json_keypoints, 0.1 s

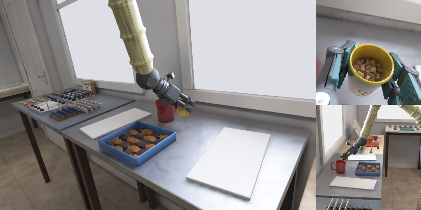R 848 -212 104, 73 -12 -67, -18 -98 -1, 53. Base. Camera 193 -710 391, 67 68 -32, 68 -73 -12
{"arm": {"points": [759.8, -196.6, 184.3, 854.0, -175.4, 104.2, 841.0, -247.7, 103.4]}, "base": [0.0, 0.0, 0.000]}

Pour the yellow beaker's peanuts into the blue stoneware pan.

{"arm": {"points": [719.7, -192.6, 195.1, 801.3, -172.3, 102.9, 789.0, -239.8, 102.7]}, "base": [0.1, 0.0, 0.000]}
